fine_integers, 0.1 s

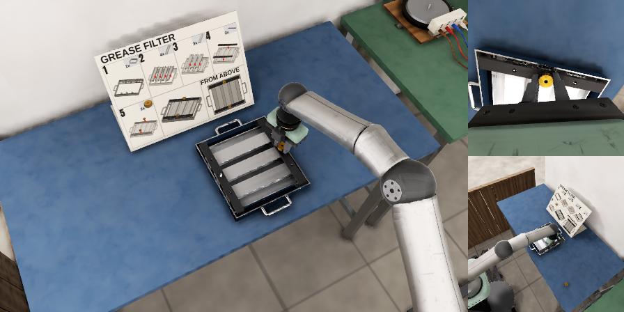R 709 -30 52, 0 0 -100, -94 -33 0, 24. Base. Camera 194 423 1113, 44 -25 -86, -44 -90 3
70915,-2972,5206,25642,-18124,0,2433,0,0,0

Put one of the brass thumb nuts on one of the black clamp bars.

70939,-2977,5093,21212,-23152,-5,0,3,-24,1
